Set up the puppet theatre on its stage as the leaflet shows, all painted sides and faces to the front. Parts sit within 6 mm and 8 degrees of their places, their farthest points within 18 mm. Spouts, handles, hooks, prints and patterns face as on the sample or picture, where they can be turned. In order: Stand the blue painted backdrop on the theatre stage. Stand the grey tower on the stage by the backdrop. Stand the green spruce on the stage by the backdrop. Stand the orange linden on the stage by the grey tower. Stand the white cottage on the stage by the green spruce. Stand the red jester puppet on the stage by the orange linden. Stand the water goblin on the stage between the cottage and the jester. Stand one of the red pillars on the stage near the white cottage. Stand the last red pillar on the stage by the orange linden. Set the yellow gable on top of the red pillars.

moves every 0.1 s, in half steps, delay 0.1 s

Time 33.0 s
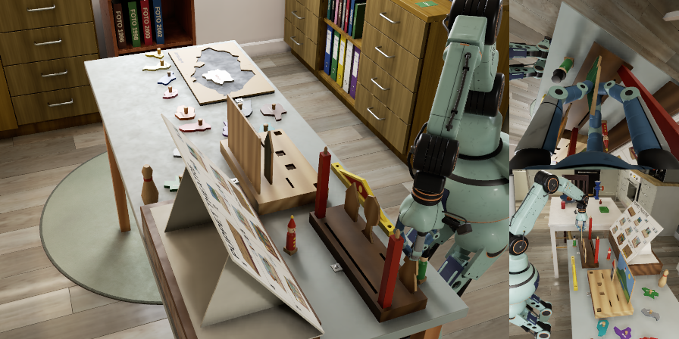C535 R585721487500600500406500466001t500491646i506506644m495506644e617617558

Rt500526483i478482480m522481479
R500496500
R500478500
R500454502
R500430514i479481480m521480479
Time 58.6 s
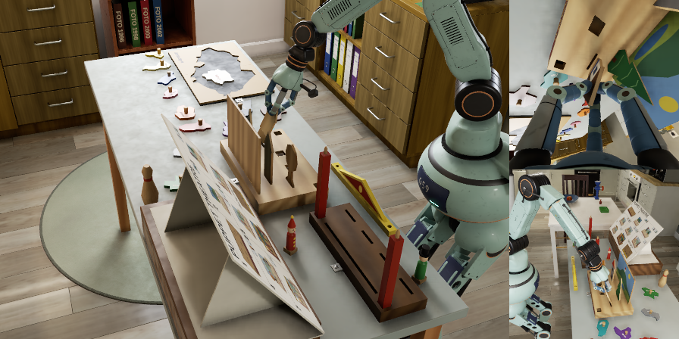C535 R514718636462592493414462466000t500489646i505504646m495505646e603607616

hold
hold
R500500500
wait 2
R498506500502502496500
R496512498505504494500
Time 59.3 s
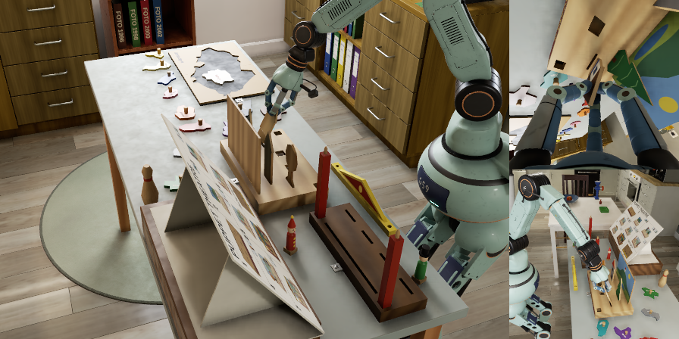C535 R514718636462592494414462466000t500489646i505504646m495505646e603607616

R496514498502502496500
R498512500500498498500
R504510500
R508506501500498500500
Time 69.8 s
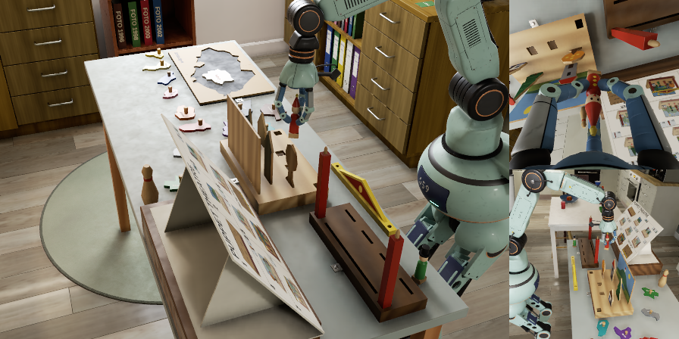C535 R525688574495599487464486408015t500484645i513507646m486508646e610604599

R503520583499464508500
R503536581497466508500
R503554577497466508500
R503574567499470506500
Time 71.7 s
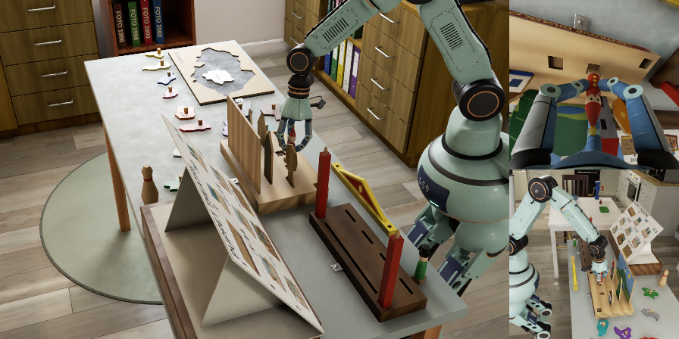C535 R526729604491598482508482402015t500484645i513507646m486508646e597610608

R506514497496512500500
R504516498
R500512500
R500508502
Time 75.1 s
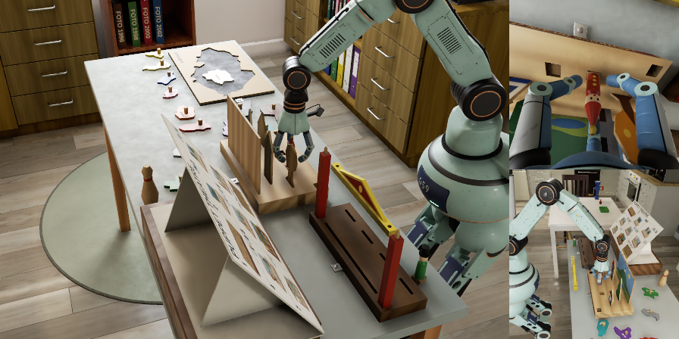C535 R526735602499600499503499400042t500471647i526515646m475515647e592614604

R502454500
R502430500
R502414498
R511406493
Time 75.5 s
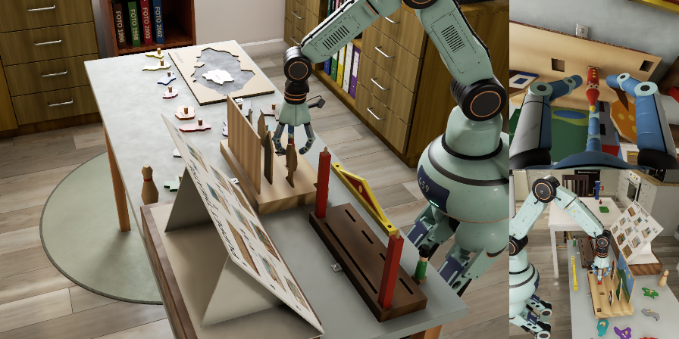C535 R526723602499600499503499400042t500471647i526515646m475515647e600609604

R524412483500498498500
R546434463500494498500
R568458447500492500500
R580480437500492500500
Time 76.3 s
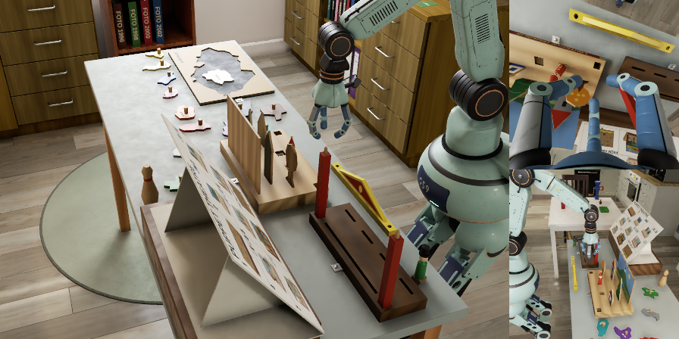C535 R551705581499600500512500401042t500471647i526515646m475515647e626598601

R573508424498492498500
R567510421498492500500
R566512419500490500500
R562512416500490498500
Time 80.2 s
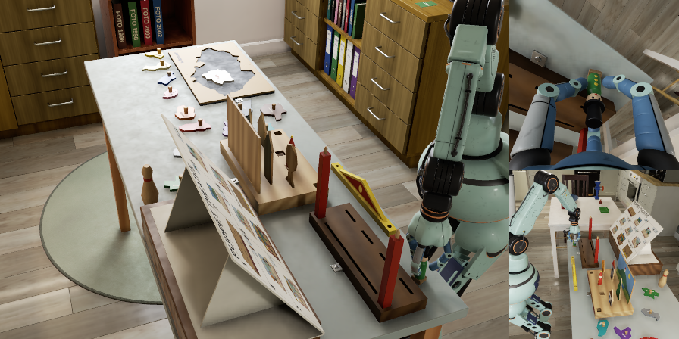C535 R597743500500600500539500408027t500481647i520511646m482510647e618617557

Rt500505500m504498500
Rt500505500i496498500m505497500
Rt500504498i494497498m506496497
Rt500514492i482490490m518489488
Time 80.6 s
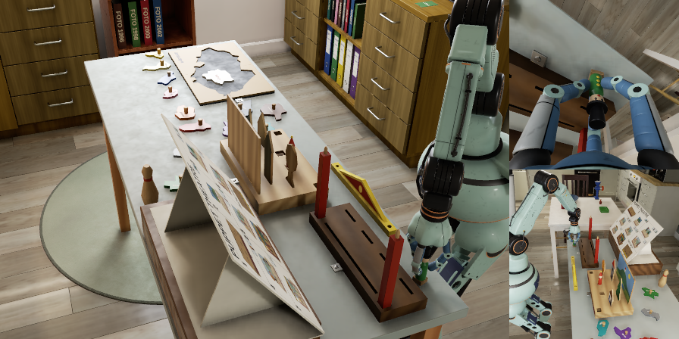C535 R597743500500600500539500408019t500486647i518510647m485509647e618617557

Rt500522486i472484480m529483478
Rt500524484i469483477m530483476
Rt500523485i470483478
R500496502
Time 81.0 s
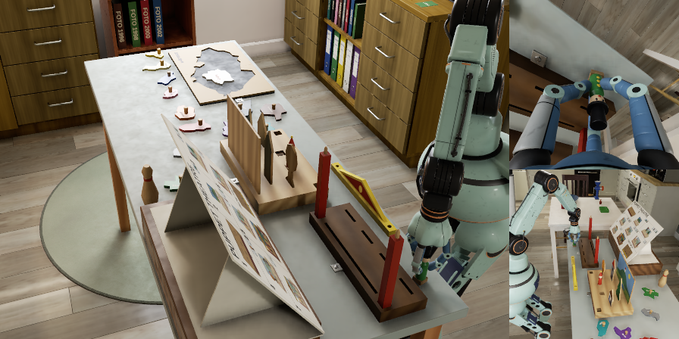C535 R597743500500600500539500408015t500488645i516509646m486508646e618617557

R501482508t500522486
R502466520
R502460553500504502500
R504460585498506502500
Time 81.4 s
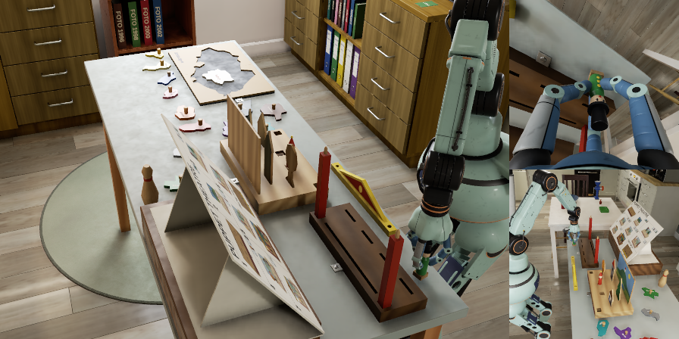C535 R597738503500600499539500408015t500488645i516509646m486508646e620612564

R503460601496506502500
R498462604496506502500
R492466604498506502500
R486468603498506502500
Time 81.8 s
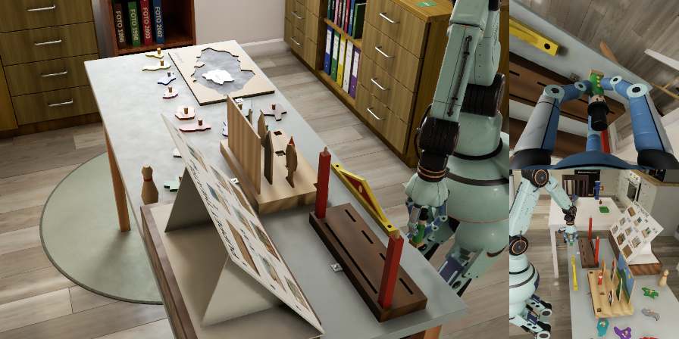C535 R597730522498600496535497406015t500488645i516509646m486508646e624603578

R480468604498508500500
R474468604498508500500
R468468601498506502500
R463468598498506502500
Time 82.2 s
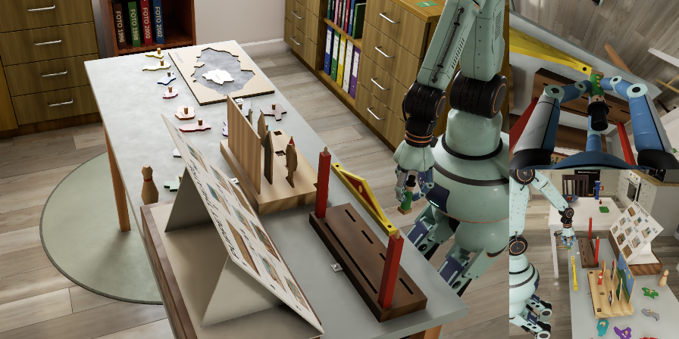C535 R593723545498600493530494405015t500488645i516509646m486508646e631597597

R457470598498508502500
R451470595498508502500i470483478m530484477
R444470590498506502500
R440472588500506502500
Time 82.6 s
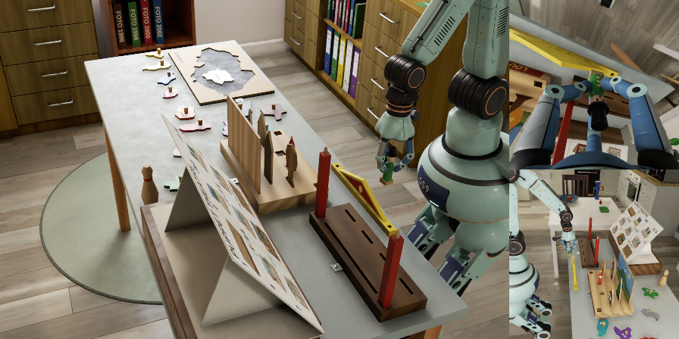C535 R584716566496599490525491404015t500488645i516509646m486508646e641595606

R434474587500508502500
R430476583498508502500
R425480580498506502500
R421484578498506502500
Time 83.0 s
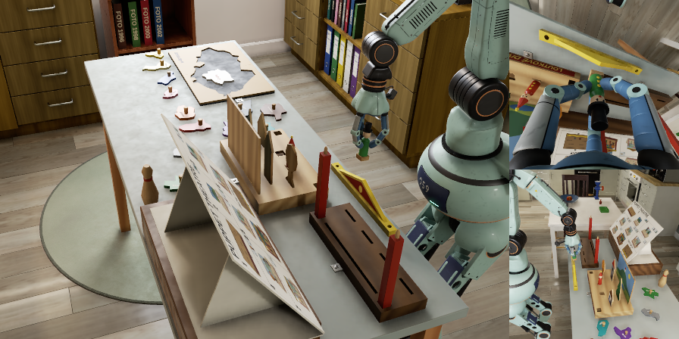C535 R570711585494599487520489403015t500488645i516509646m486508646e641595606

R415488575498506500500
R411490572498506500500
R410496568498508502500
R410504564498506504500
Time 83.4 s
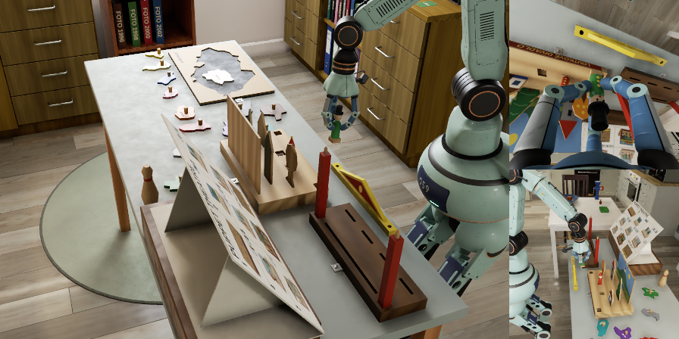C535 R550707603494599485515486402015t500488645i516509646m486508646e625598606

R409512560496506502500
R409522558498506502500
R414542553498506502500
R423556542498504502500
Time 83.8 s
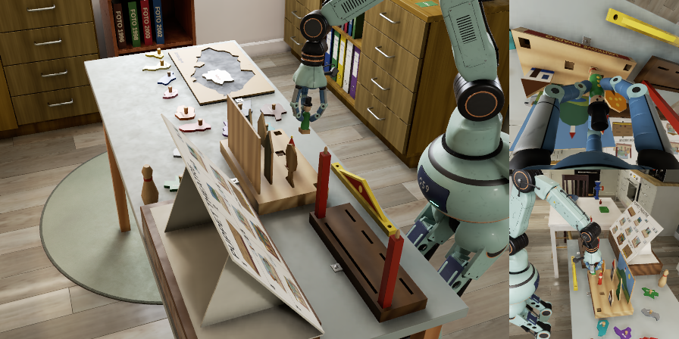C535 R533710615493598483511483402015t500488645i516509646m486508646e611603610

R445566528t500521487i469483477m531485476
R468568517500502502500
R487558507
R496538502
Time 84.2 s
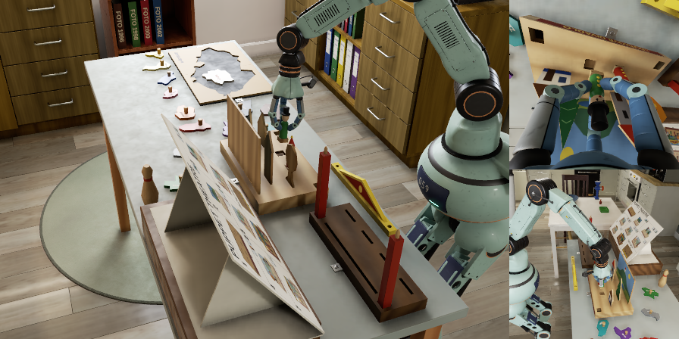C535 R520725622492598481509482402015t500488645i516509646m487508646e594614616

R500518498
hold
hold
R500500500
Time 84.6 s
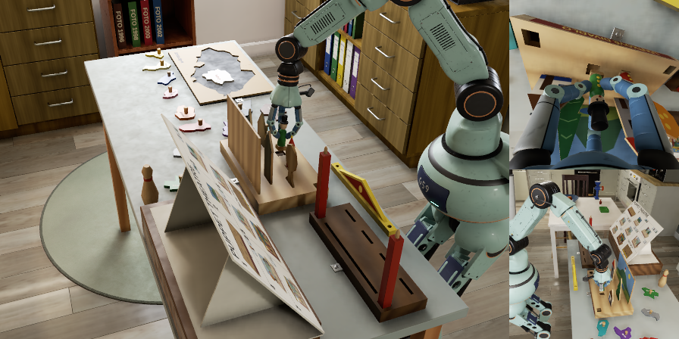C535 R520729622492598481509482402015t500488645i516509646m487508646e593614616

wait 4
R498510504496494502500
R495520506494490501500
R495520506
R498514502
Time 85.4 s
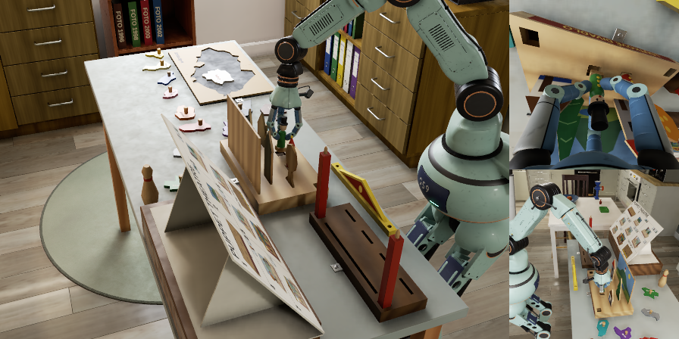C535 R519732622492597478513480403015t500488645i516509646m487508646e590616617

R502508502500498500500
R504504504
R503502508500500500500
R503502508
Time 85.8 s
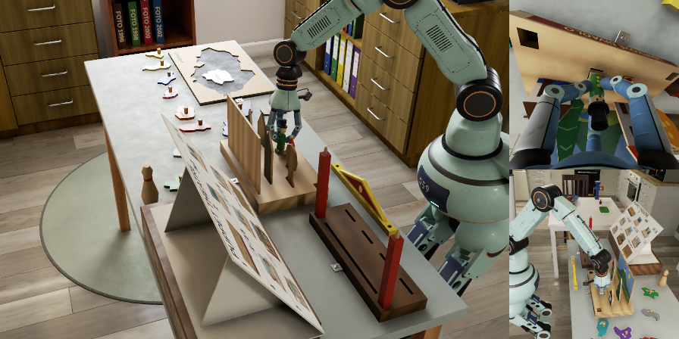C535 R519733623492597478514480403015t500488645i516509646m487508646e590617618

R500502500509500495500
R497504494517500492500i468484476
R493506489521498492500
R493506487521498492500
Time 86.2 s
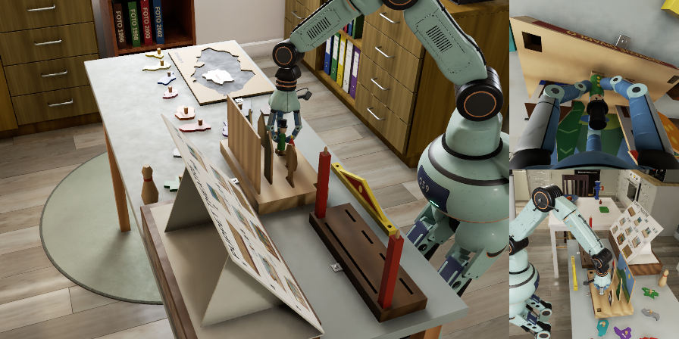C535 R519734623496599486513486402015t500488645i516509645m487508646e588618615

R495506489517500492500
R495508491513500493500
hold
hold
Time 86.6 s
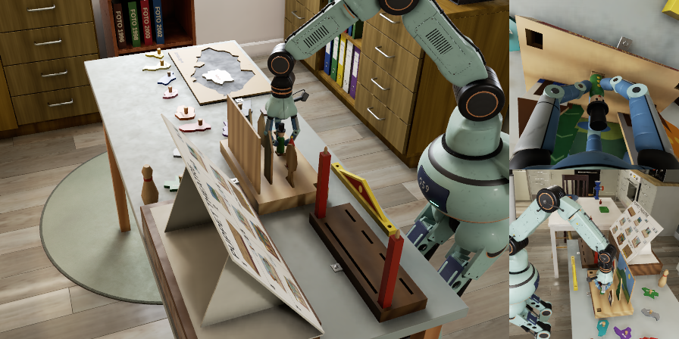C535 R519736621501600497514497401015t500488645i516509645m487508646e586619612

hold
Rt500511494i483491490m517492490
Rt500500499i499500500m501500500
Rt500498500i502501500m499501500
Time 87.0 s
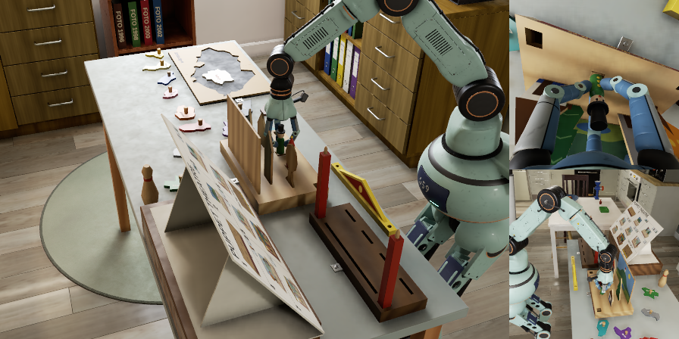C535 R519736621501600497514497401016t500487645i517510646m486508646e586619612

Rt500496500i503502500m497502500
Rt500487501i508505500m491505500
Rt500486501i511506500m489506500
Ri507504500m492504500
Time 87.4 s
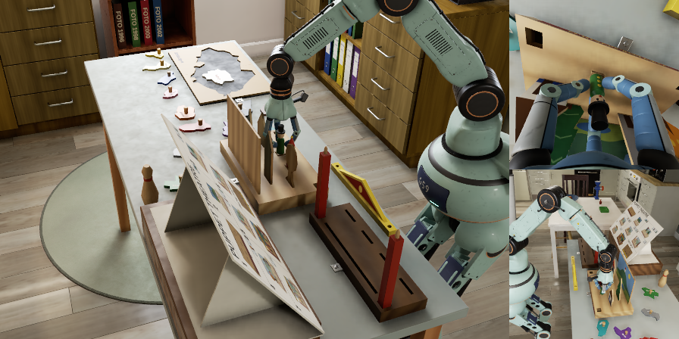C535 R518736621501600497514497401026t500482646i521512646m482511646e586619612

Ri501500500
hold
hold
hold
hold
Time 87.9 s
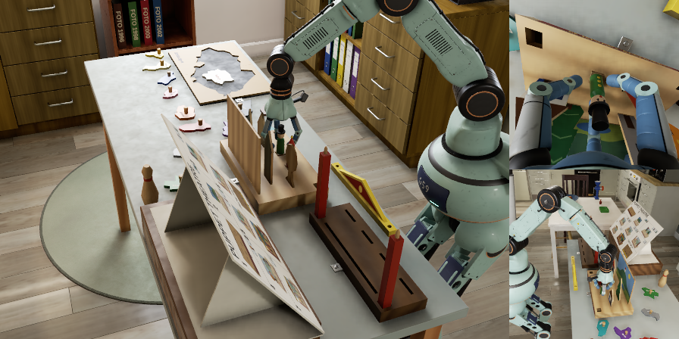C535 R519736621501600497514497401042t500471646i525514646m475515646e586619612

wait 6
R500480498
R500456498
R502428500
R502412496
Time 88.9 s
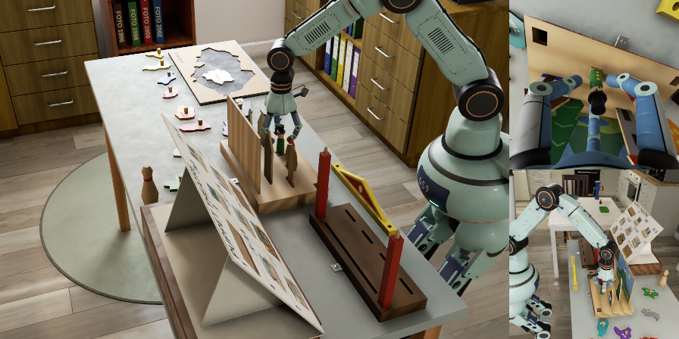C535 R518729621501600497514497401042t500471646i525514646m475515646e588617612

R509414475500498500500
R516422449500496500500
R524438428500494500500t500504499i496498499m504498499
R528450415500492500500t500500501i501501500m499500500
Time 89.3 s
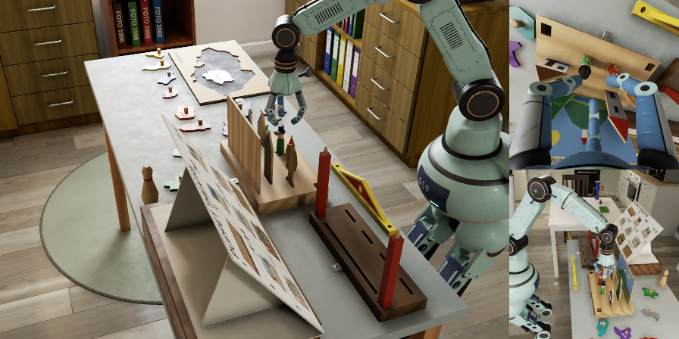C535 R521711613500600497516497401042t500471646i525514646m475515646e598610609

R528456409500492500500t500503499i497498499m504498499
R530458409500492498500t500498500i501501501m499500501
R531460407500492500500t500499500
R531462407500492500500
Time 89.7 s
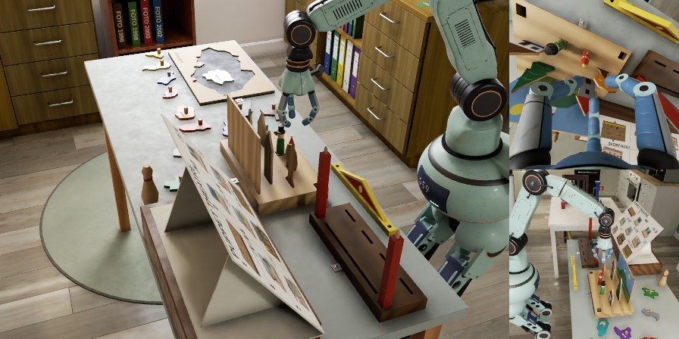C535 R528700591500600498523498403040t500472646i524514646m476514646e609604601

R531462405500492500500
R531464405500492500500
R529464405500492500500
R529464407500492500500
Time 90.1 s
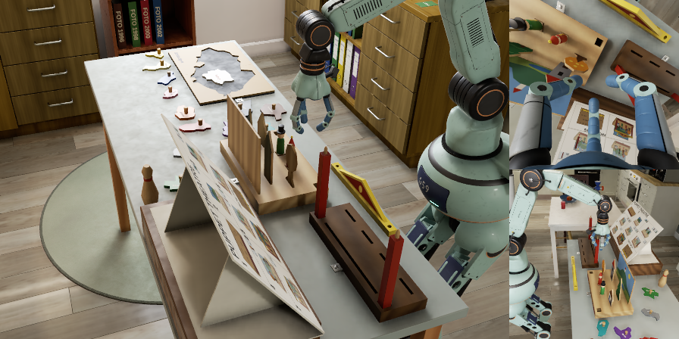C535 R535692570500600500528500404041t500472647i525514646m475514647e614602597

R528468415500492500500
R525472424500494500500
R519480442500494500500
R513488457
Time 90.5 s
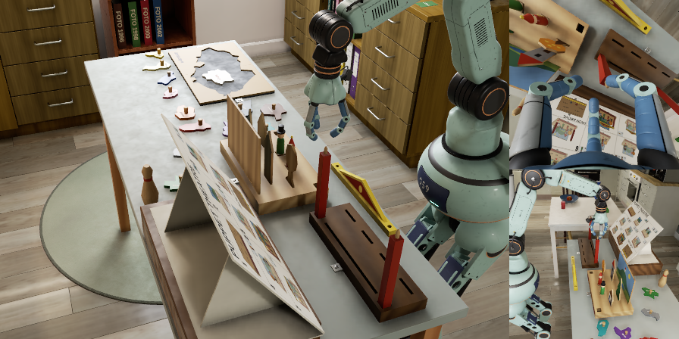C535 R540686553499600501533501406041t500472647i525514646m475514647e616602593

R507494477
R503498490
hold
hold
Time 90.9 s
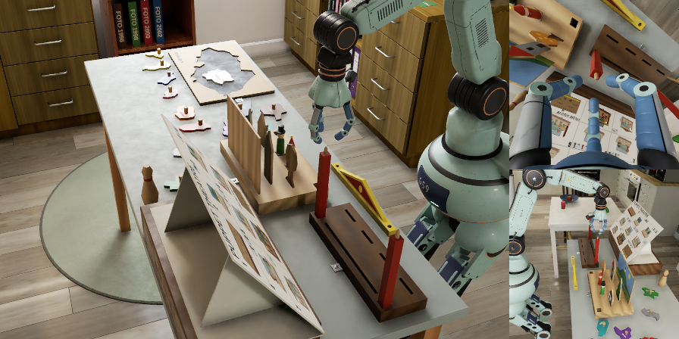C535 R541685550499600500534500406041t500472647i525514646m475514647e616602592

hold
R502520500
R504540498
R504556498
R504568498
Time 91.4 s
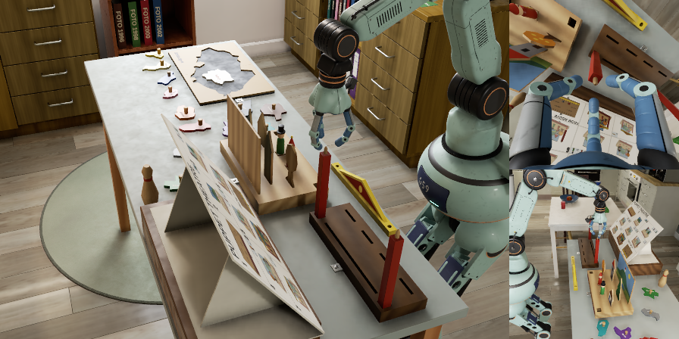C535 R542691550499600500534500406041t500472647i525514646m475514647e615603592

R502574498
R500572500t500506500i495497500m506497500
R498568500t500512500i490494500m511494500
R500564500t500512500i490494500m511494500
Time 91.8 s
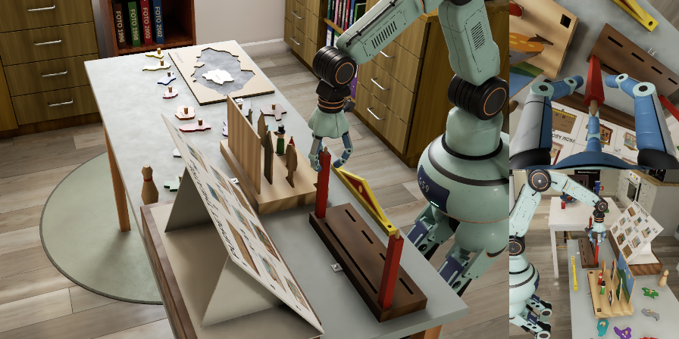C535 R542707550500600500534500406035t500475647i523513647m478512647e611605589

R500550500t500503499i496498498m504498498
R500532500t500509495i487493493m513493492
R502516500t500515491i478488486m522488485
R500506500t500520488i472485480m528485480
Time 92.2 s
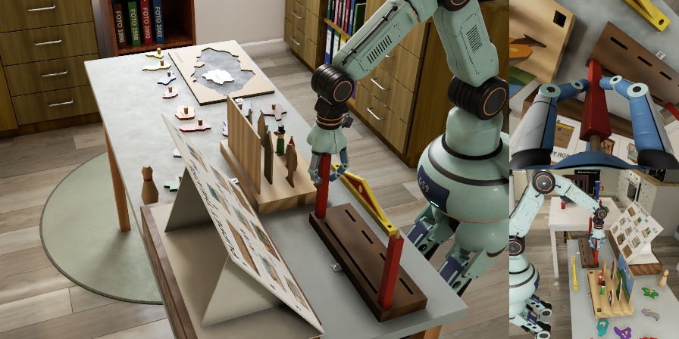C535 R542716550500600500534500406018t500485644i517508645m484507645e607608587

Rt500518489i470486479m530486479
Rt500515492
Rt500514492i470489480m530489480
hold
Rm531490480
hold
R500496500i469489479
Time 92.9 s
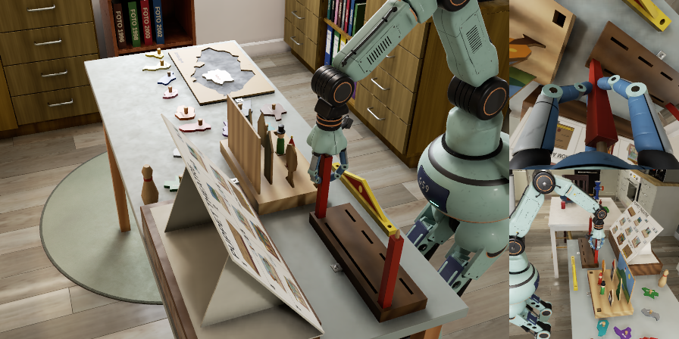C535 R542716550499600500534500406013t500489642i516505644m485505644e607608587

R500478500
R502456504
R505438523498500500500i468490479m532490479
R509432547
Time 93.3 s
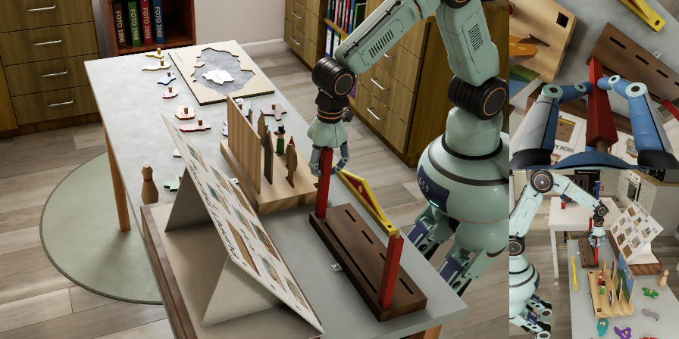C535 R542710551499600500534500406013t500490642i516506644m485505644e609606588

R514448576496500502500
R515470598496500502500t500512493i468490478m533490478
R514484608496500502500
R508492610496500504500
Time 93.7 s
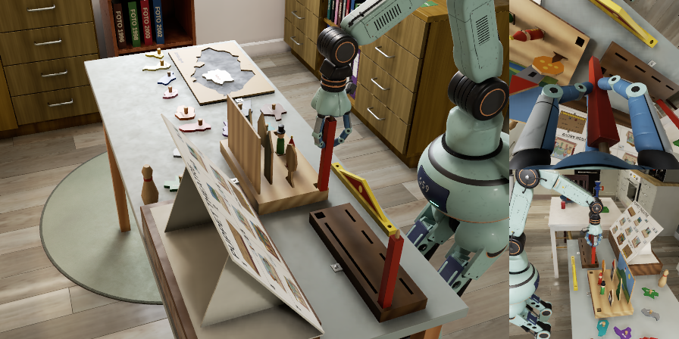C535 R545700568498600496534497406013t500490642i516506644m485505644e619600597

R504498609496500504500
R500500611496500502500t500511494i467490477m533491477
R494500610496500502500
R488502609496500504500m534491476
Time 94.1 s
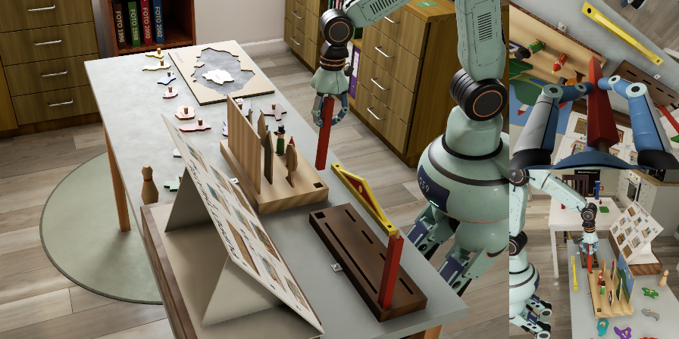C535 R546699593496600491534493406013t500490642i516506644m485505644e626598603

R484504607496500504500t500510494
R480506608496502504500m534491477
R472506608494502503500
R466506607494500503500t500510495
